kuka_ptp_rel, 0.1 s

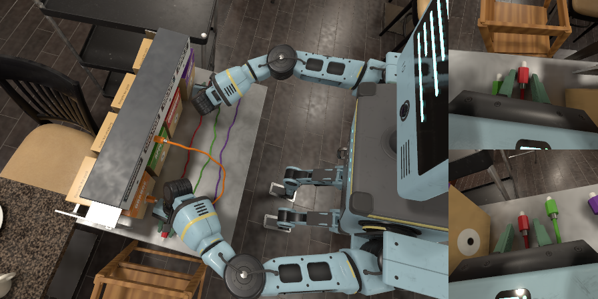R joints 106 12 -114 51 -122 98 133, 632 -304 817, 6 -79 -61, -100 -7 -1, 40. L joints 107 25 -104 66 -121 93 128, 622 320 816, 9 60 -79, 99 -16 0, 32. Torso joints 413. Base. Camera 498 291 1717, 0 -34 -94, -97 -24 9

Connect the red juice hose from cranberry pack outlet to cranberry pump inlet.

R: PTP_REL {A1 0.01, A2 -0.01, A3 0.00, A4 -0.06, A5 -0.01, A6 -0.01, A7 -0.04}
L: PTP_REL {A1 0.00, A2 -0.02, A3 -0.01, A4 0.04, A5 -0.06, A6 0.01, A7 0.14}
